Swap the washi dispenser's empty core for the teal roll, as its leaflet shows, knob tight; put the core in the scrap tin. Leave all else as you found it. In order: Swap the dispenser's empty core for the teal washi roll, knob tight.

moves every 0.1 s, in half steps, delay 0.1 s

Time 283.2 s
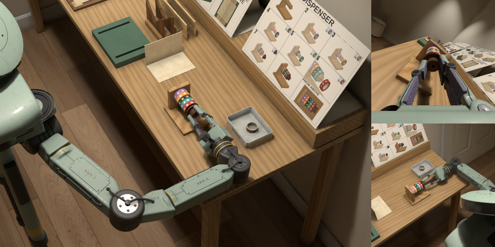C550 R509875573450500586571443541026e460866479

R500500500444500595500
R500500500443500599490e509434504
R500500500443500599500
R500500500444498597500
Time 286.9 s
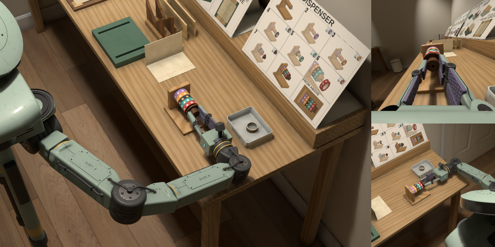C550 R509875573450500587585521549025e462854479

R500498500444500595500e513442517
R500498502444498595500
R500498502446498597500e513442527
R500500502444500597500
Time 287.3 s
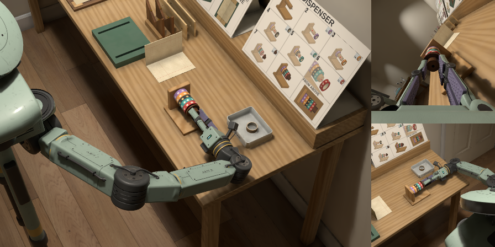C550 R509875573450500586544586525025e465842482

R502500502450500588512
R502500502469500553500
R500500500494500507500e505492507
R498500500525500458500
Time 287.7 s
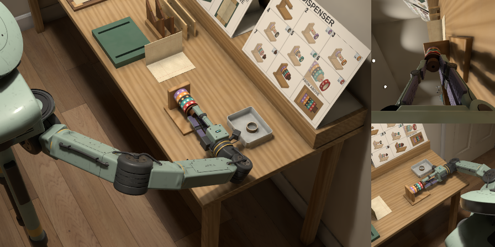C550 R509875574450500587487599493032e467834487

R498500500546500422500e494536480
R500500498554500405500
R500500500554500403500
R500500500554500403500e490554480
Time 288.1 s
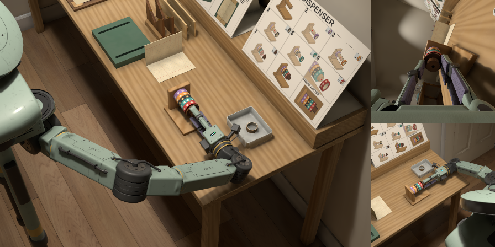C550 R509875574450500587534592520038e466839483

R500502500557500401500
R500500498556500403500e487554485
R500500498556500403500
R500500500556500403500e489556494
